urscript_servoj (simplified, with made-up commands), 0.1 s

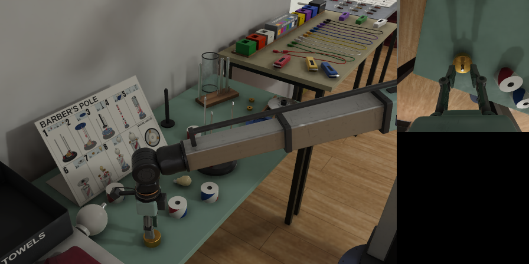R joints 44 80 230 230 0 -80 17, 702 -629 55, 0 0 -100, -87 -49 0, 32. Torso joints 695. Base. Camera 1225 -81 893, -67 -49 -56, -59 80 0
servoj([0.7675, 1.3929, 0.230, 0.230, -0.0019, -1.3918, 0.2884])
rq_move(169)
set_torso([0.695])
set_base([0.000, 0.000, 0.0000])

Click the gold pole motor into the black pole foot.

servoj([0.7673, 1.3778, 0.231, 0.231, -0.0024, -1.3759, 0.2887])
